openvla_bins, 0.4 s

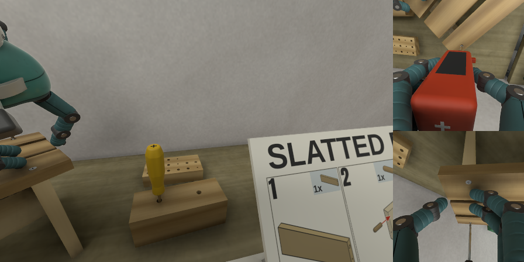R -239 22 208, -34 64 69, -62 41 -67, 30, tips 0 -24 145, 12 23 147, -12 23 147. L -381 -128 232, 8 92 39, -97 15 -16, 34, tips 0 22 142, 12 -29 146, -12 -29 147. Base. Head 0 22. Camera 1071, 0 -93 -37

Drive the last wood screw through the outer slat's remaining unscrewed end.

128 128 128 128 128 128 69 128 128 128 128 128 128 128 128 128 128 129 128 128 128 128 39 128 128 128 128 128 128 128 128 128 128 128 128 128 128
